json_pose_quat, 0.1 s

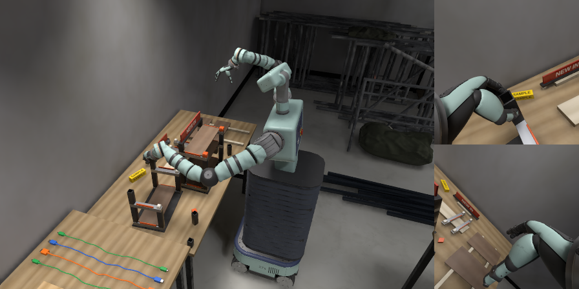R 467 -309 470, 0 0 -100, 100 0 0, 81, tips 13 -10 103, 18 89 104, 3 90 105. L 675 289 220, 6 -40 -91, -99 -10 -2, 20, tips 14 -24 104, 17 -56 105, 3 -56 105. Base. Camera -112 1479 1336, 26 -77 -59, -94 -34 1
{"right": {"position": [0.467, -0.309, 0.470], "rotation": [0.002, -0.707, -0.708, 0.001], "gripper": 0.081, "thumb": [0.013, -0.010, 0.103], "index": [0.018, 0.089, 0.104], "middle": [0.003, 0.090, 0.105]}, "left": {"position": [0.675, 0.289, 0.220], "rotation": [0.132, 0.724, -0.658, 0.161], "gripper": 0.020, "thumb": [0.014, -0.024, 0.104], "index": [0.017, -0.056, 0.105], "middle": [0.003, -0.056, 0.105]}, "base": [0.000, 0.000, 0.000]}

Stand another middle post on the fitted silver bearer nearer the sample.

{"right": {"position": [0.468, -0.309, 0.470]}, "left": {"position": [0.675, 0.289, 0.219], "rotation": [0.132, 0.724, -0.658, 0.160], "gripper": 0.006, "thumb": [0.014, -0.028, 0.103], "index": [0.017, -0.054, 0.104], "middle": [0.003, -0.055, 0.104]}}
